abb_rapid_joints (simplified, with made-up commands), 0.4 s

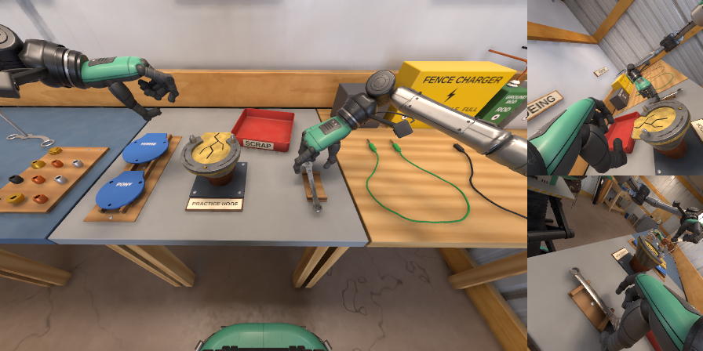R joints 88 48 -72 88 118 -79 -70, 516 -129 39, 1 9 -100, -28 96 8, 50, tips 14 1 120, 15 87 121, 6 43 74, -10 41 66, -21 39 59. L joints 84 68 -57 93 139 -61 -58, 552 207 188, 17 -50 -85, -26 81 -53, 16, tips 17 -25 107, 17 -69 108, 6 -43 74, -10 -40 66, -21 -39 60. Torso joints 169. Base. Head 0 34. Camera 183 0 371, 68 0 -73, 0 -100 0
T_ROB_R: MoveAbsJ [88.3,48.3,-72.4,88.4,118.3,-79.2,-70.1], v10, fine, tool0;
T_ROB_R: g_MoveTo 49.6;
T_ROB_R: Set_thumb [14.1,0.7,120.3];
T_ROB_R: Set_index [15.1,87.5,121.4];
T_ROB_R: Set_middle [6.2,43.2,74.3];
T_ROB_R: Set_ring [-10.0,40.7,65.6];
T_ROB_R: Set_little [-21.5,38.9,59.4];
T_ROB_L: MoveAbsJ [84.4,68.4,-57.4,92.9,138.6,-61.3,-57.8], v10, fine, tool0;
T_ROB_L: g_MoveTo 15.8;
T_ROB_L: Set_thumb [17.3,-25.2,106.6];
T_ROB_L: Set_index [17.1,-68.7,107.6];
T_ROB_L: Set_middle [6.4,-43.4,74.2];
T_ROB_L: Set_ring [-9.9,-40.3,66.1];
T_ROB_L: Set_little [-21.4,-39.1,59.7];
Set_torso [169.5];
Set_base [0.0,0.0,0.0];
Set_head [-0.1,34.3];

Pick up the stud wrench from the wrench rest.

T_ROB_R: MoveAbsJ [89.0,48.3,-71.9,88.5,118.7,-80.1,-69.4], v30, fine, tool0;
T_ROB_R: g_MoveTo 43.8;
T_ROB_R: Set_thumb [14.0,6.5,120.4];
T_ROB_R: Set_index [15.0,87.2,121.4];
T_ROB_R: Set_middle [6.1,43.3,74.4];
T_ROB_R: Set_ring [-10.0,40.9,65.2];
T_ROB_R: Set_little [-21.5,39.4,59.7];
T_ROB_L: MoveAbsJ [84.3,68.4,-57.5,92.9,138.6,-61.3,-57.8], v10, fine, tool0;
T_ROB_L: g_MoveTo 15.9;
T_ROB_L: Set_thumb [17.6,-25.4,106.6];
T_ROB_L: Set_index [17.0,-68.8,107.7];
T_ROB_L: Set_middle [5.7,-43.5,74.1];
T_ROB_L: Set_ring [-10.0,-39.6,65.8];
T_ROB_L: Set_little [-20.7,-38.7,59.4];
